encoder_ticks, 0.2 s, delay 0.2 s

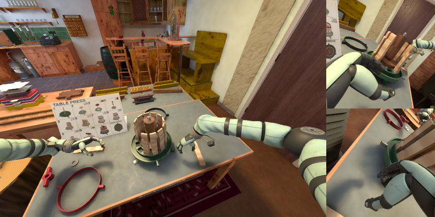R joints 73 52 -82 91 121 -61 -31, 459 -138 76, -5 -16 -99, -4 99 -16, 51, tips 12 7 105, 20 70 105, 5 71 105. L joints 72 68 -123 62 1 100 89, 428 319 141, -48 -85 -22, -87 49 1, 42, tips 13 -12 104, 20 -66 105, 5 -67 106. Torso joints 250. Base. Head 0 32. Camera 134 -11 630, 78 0 -62, 0 -100 -1
2883,2645,1111,3083,3428,1358,1693,51,12,7,105,20,70,105,5,71,105,2864,2823,651,2756,2061,3190,3061,42,13,-12,104,20,-66,105,5,-67,106,250,0,0,2048,2047,2413

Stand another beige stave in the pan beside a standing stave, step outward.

2820,2590,1166,2786,3736,1096,1497,51,12,7,105,20,71,105,5,71,105,2863,2823,651,2755,2060,3192,3061,43,13,-12,104,20,-67,105,5,-67,106,250,0,0,2048,2045,2413
